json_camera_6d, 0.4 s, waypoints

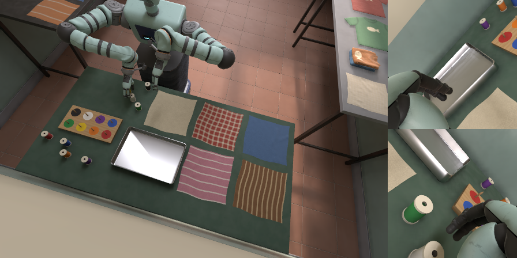R -356 -207 1058, -9 42 90, -26 87 -43, 44, tips 12 12 105, 18 68 106, 3 68 106. L -172 -235 911, -8 41 91, 26 -87 42, 81, tips 13 10 103, 18 -89 104, 3 -89 105. Base. Camera 1754, 8 -42 -91
{"right": {"position": [-0.356, -0.207, 1.058], "rotation": [0.962, 0.270, -0.034, -0.259, 0.867, -0.425], "gripper": 0.044, "thumb": [0.012, 0.012, 0.105], "index": [0.018, 0.068, 0.106], "middle": [0.003, 0.068, 0.106]}, "left": {"position": [-0.172, -0.235, 0.911], "rotation": [-0.962, -0.272, 0.041, 0.263, -0.868, 0.420], "gripper": 0.081, "thumb": [0.013, 0.010, 0.103], "index": [0.018, -0.089, 0.104], "middle": [0.003, -0.089, 0.105]}, "base": [0.000, 0.000, 0.000]}

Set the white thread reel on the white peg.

{"right": {"position": [-0.356, -0.206, 1.060], "rotation": [0.963, 0.269, -0.034, -0.258, 0.868, -0.425], "gripper": 0.050, "thumb": [0.013, 0.008, 0.105], "index": [0.018, 0.071, 0.106], "middle": [0.003, 0.071, 0.106]}, "left": {"position": [-0.173, -0.236, 0.911], "rotation": [-0.961, -0.272, 0.042, 0.264, -0.868, 0.421], "gripper": 0.081, "thumb": [0.013, 0.010, 0.103], "index": [0.018, -0.089, 0.104], "middle": [0.003, -0.089, 0.105]}, "base": [0.000, 0.000, 0.000]}
